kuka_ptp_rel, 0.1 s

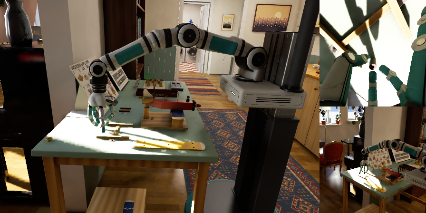R joints -12 68 48 0 64 13, 767 155 33, 0 0 -100, 100 0 0, 28, tips 0 -22 147, 113 -37 129, 13 18 147, -13 18 147, -112 -36 130. Torso joints 709. Base. Camera 514 1087 455, -1 -94 -34, -100 0 4

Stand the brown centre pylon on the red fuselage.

PTP_REL {A1 0.00, A2 0.04, A3 0.01, A4 0.00, A5 -0.05, A6 0.00}
GRIP(28.6)
